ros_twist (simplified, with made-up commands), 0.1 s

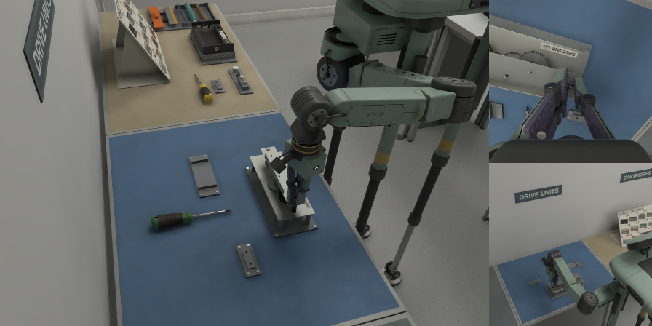R 494 361 103, 0 0 -100, -26 97 0, 8. Base. Camera 831 999 814, -23 -72 -66, -96 28 2

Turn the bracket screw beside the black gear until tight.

twist: {linear: {x: 0.007, y: 0.021, z: 0.000}, angular: {x: 0.00, y: 0.00, z: -2.08}}
gripper: {position: 0.000}
cmd_vel: {linear: {x: 0.000, y: 0.000}, angular: {z: 0.00}}
